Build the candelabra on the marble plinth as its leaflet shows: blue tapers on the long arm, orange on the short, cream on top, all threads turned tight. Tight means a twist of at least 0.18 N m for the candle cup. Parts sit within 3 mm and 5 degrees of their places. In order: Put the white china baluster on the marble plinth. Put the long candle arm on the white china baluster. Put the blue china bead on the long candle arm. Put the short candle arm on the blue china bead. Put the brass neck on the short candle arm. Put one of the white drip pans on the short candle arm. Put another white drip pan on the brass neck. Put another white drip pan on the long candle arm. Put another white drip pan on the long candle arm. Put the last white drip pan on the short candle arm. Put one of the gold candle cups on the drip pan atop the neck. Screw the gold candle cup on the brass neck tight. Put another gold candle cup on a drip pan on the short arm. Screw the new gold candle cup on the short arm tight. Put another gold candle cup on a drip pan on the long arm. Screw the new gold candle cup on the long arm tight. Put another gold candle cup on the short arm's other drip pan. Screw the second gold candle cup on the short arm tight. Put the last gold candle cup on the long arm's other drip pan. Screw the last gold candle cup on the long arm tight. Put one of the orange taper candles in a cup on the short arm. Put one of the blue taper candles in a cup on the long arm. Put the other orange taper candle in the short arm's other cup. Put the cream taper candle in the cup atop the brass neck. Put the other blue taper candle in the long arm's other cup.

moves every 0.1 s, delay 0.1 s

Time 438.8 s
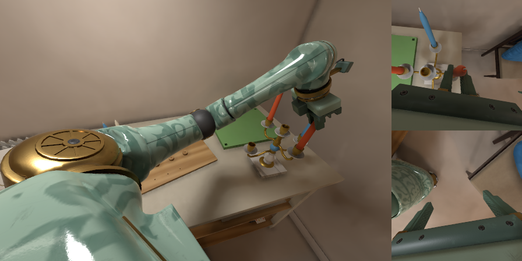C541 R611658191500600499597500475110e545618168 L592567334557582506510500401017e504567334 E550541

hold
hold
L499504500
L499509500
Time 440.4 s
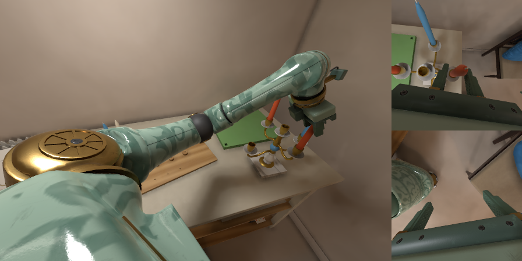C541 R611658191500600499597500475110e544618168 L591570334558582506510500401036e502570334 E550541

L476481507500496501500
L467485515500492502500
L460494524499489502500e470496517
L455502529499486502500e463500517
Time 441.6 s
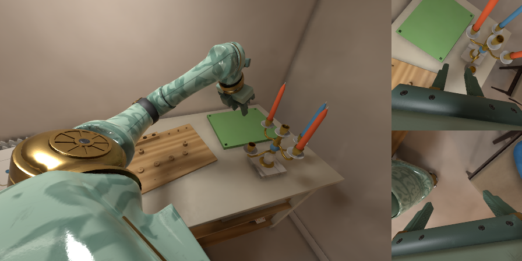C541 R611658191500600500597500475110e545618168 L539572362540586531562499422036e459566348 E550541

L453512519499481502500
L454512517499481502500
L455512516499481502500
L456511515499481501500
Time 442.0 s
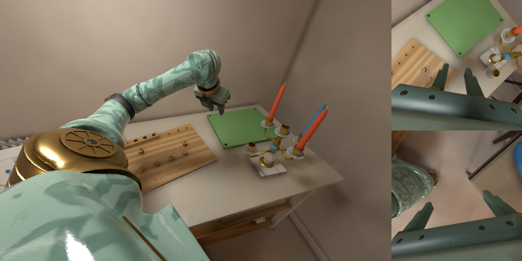C541 R611658191500600500597500475110e545618168 L516578371526588541584500446036e436559346 E550541

L456511513499481501500e463478489
L455511512500481501500e464470487
L455511511500481500500
L455510510501481500500
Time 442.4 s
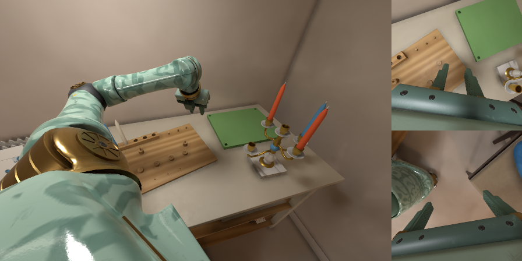C541 R611658191500600500597500475110e545618168 L500583376515588545595500468036e423550341 E550541

L454510508501481501500
L454511507501482500500
L453511507501482500500
L451511506501481500500
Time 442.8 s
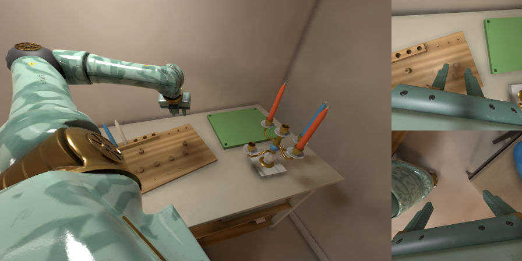C541 R611658191500600500597500475110e545618168 L477589380500587549600500499036e411521331 E550541

L449512505502481501500
L447512503502481501500
L446512501502482501500e492484483
L445513500502482501500
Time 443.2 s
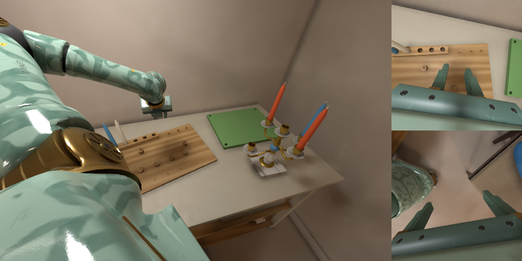C541 R611658191500600500597500475110e545618168 L454594381486586550596500527036e407512323 E550541

L445514499502483501500
L445513498502484502500
L447512495502485502500
L449512494502486502500e494496490
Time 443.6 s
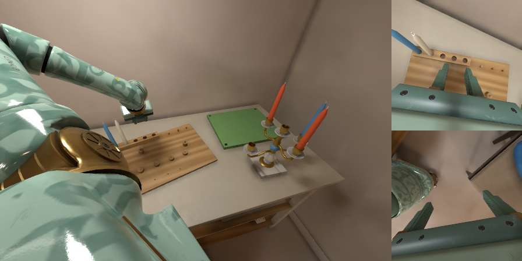C541 R611658191500600500597500475110e545618168 L431600380473584547587500550036e405507317 E550541

L456511493502488502500
L463509494501490501500
L471507494501492501500
L480506496501495501500
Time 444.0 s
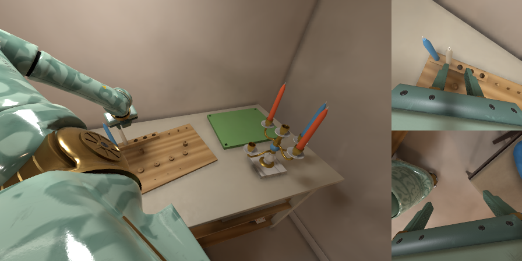C541 R611658191500600500597500475110e545618168 L414605377465582544578500563036e404506314 E550541

L489503498500497501500
hold
hold
hold
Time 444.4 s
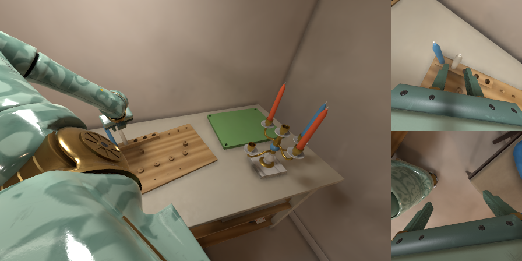C541 R611658191500600499597500475110e545618168 L411606377463582543576500565036e404506314 E550541

hold
L497508503
L494516507
L491521510501501500500
L491522511
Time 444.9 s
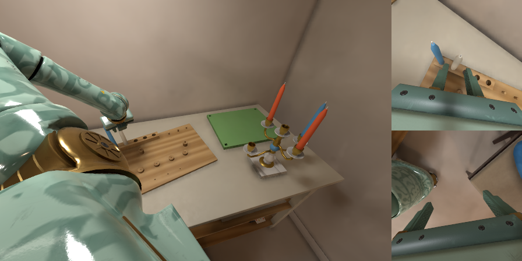C541 R611658191500600499597500475110e545618168 L410611379463582543576500565036e404511318 E550541

L492518510e498517508
L493513507
L496507504
hold
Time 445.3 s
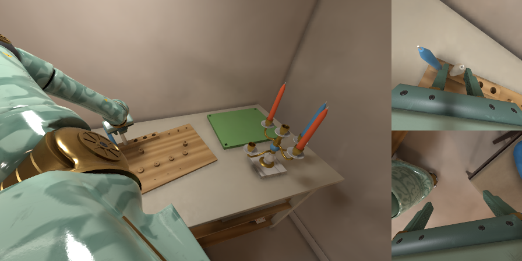C541 R611658191500600499597500475110e545618168 L407617383463582544577500564036e403516320 E550541

hold
hold
hold
L500499500500500500476
hold
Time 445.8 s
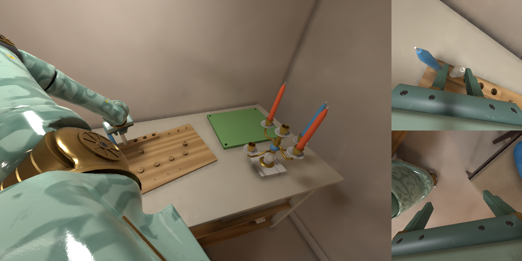C541 R611658191500600499597500475110e545618168 L406618383463582544577500564036e403516320 E550541

hold
L500500499
L500498499
L500489500
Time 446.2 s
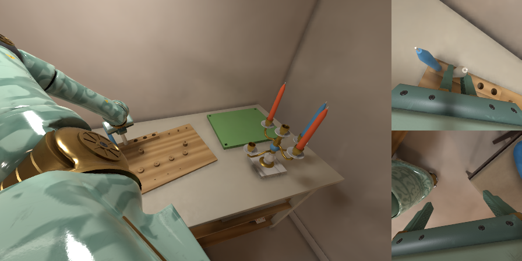C541 R611658191500600499597500475110e545618168 L406618383463582544577500564017e403516320 E550541

L502479500
L510473500500503500500
L520472501500506499500
L535478501500511499500
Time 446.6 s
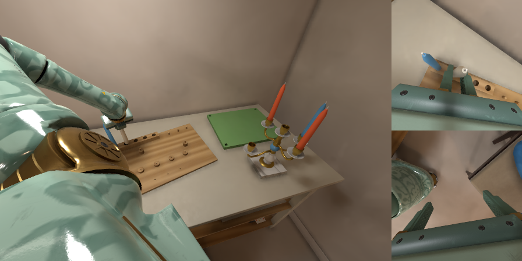C541 R611658191500600499597500475110e545618168 L409609383464582545579500562017e404511318 E550541

L548485501500516500500e500498499
L553488501500518500500e501503503
L553489500500518499500e501503504
L551490498500519499500e502503505
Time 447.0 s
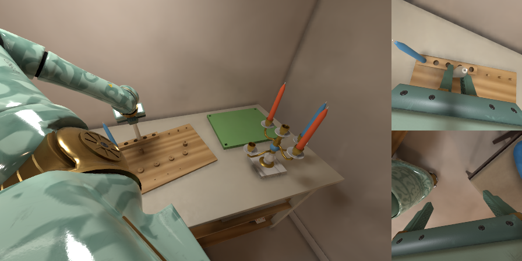C541 R611658191500600499597500475110e545618168 L430602383476582552591500542017e404509317 E550541

L548489497500519500500e502504505
L545489496500519500500
L543490496500519499500
L542490496500518499500
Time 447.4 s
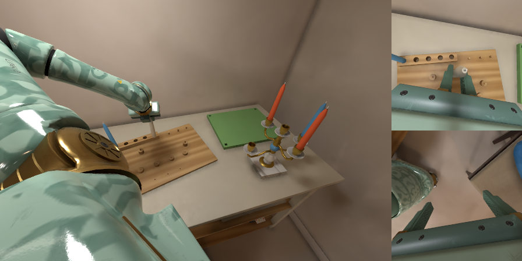C541 R611658191500600499597500475110e545618168 L452597382493582557599500511017e405510320 E550541

L540490495500518499500
L539490494500519499500
L538490494500519499500
L537490494500519500500e501509507
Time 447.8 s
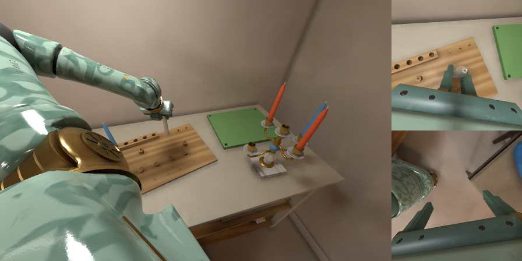C541 R611658191500600499597500475110e545618168 L468593380508582557599500487017e407512322 E550541

L536490494500519500500
L536490493500518499500
L536490492500518499500
L536490491500519499500
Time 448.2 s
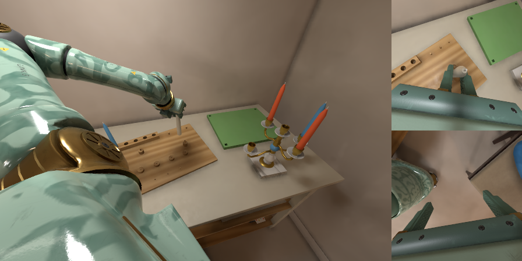C541 R611658191500600499597500475110e545618168 L486588377525582552590500457017e408517326 E550541

L535490491500519499500
L535489491500518499500
L536488490500518500500
L538488489500519500500
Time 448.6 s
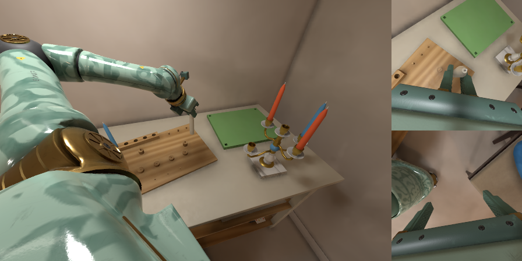C541 R611658191500600499597500475110e545618168 L501584373538582543575500434017e411524332 E550541

L539488489500519499500
L539488488500518499500
L540487487500518499500e532567520
L542486485500518499500
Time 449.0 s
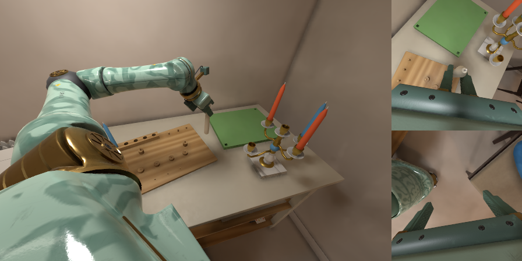C541 R611658191500600499597500475110e545618168 L516579368548582532556500417017e417541338 E550541

L545484483500519500500
L547483482500519500500
L548482481501518499500
L547482479500517499500
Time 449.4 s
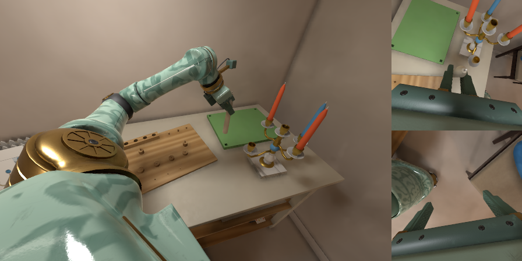C541 R611658191500600499597500475110e544618168 L538571360556582516528500404017e444562347 E550541

L547481479500516499500
L547480479500511499500
L546480480500505500500
L544481480
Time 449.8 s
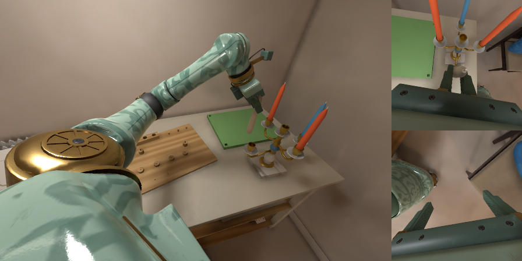C541 R611658191500600499597500475110e544618168 L559563352557582506511499401017e468560350 E550541

L542482480501500499500
L537483483
L530486486
L523490489
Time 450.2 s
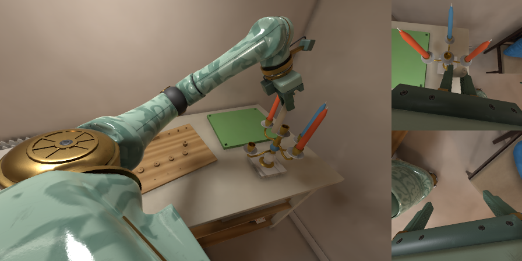C541 R611658191500600499597500475110e544618168 L574557345557582506510500401017e483556348 E550541

L517494492
L509496496
hold
hold
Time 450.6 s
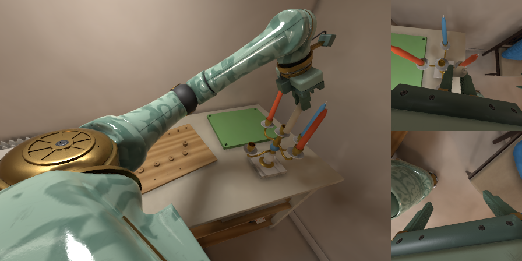C541 R611658191500600499597500475110e544618168 L580554342558581506511500401017e491553346 E550541

hold
L507501514
L515503527
L516505528
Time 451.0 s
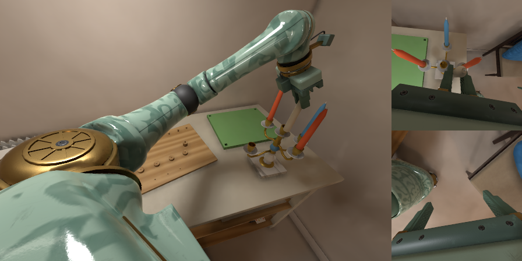C541 R611658191500600500597500475110e545618169 L582555346558582506511500401017e491553346 E550541

L513505523500500500500e512503494
L508505514
L504506507
L501506503
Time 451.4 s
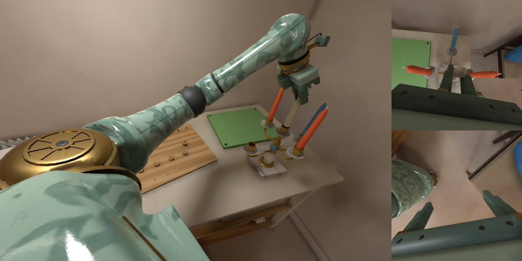C541 R611658191500600499597500475110e544618168 L587557354557582505510499401017e496553343 E550541

L500506501
L499507500
L499506500
L499503499
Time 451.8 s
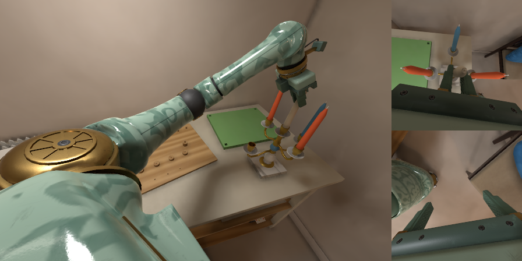C541 R611658191500600499597500475110e544618168 L587560355558582506510500401017e496556343 E550541

hold
hold
hold
L499505500
L499510499
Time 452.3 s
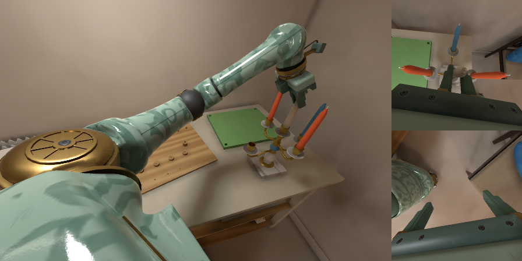C541 R611658191500600499597500475110e545618168 L587562355558581506510500401017e495557343 E550541

L500511499
L500507499
L499503499
L499503500
